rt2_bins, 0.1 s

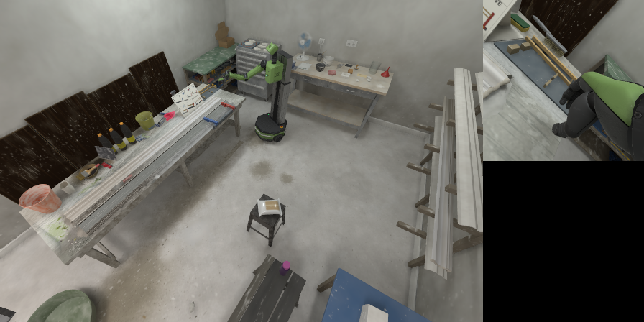R 601 -502 838, -3 -9 -100, 63 -77 5, 39, tips 15 20 125, 21 74 125, 4 74 125, -12 74 122. Base. Camera 1588 2118 2388, -28 -58 -76, -88 47 -4

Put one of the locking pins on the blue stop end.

0 121 115 129 129 127 114 150 128 128 128 128 128 128 128 128 128 128 128 128 128 128 128
